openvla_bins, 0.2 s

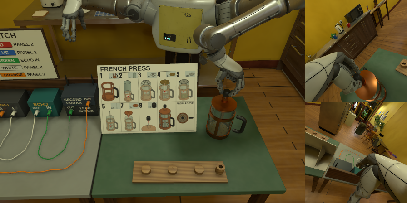R -337 -315 1074, 2 74 67, -30 64 -71, 104, tips 9 -10 133, 25 112 135, 7 113 135, -11 113 131. L 283 -38 895, 1 75 66, -96 -18 22, 19, tips 16 -33 134, 26 -66 134, 8 -70 134, -11 -47 60. Base. Camera 803, -2 -74 -67

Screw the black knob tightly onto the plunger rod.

128 128 128 128 128 128 255 128 128 128 128 128 128 128 128 128 128 128 128 128 128 128 128 128 128 8 128 128 128 128 128 128 128 128 128 128 128 128 128 128 128
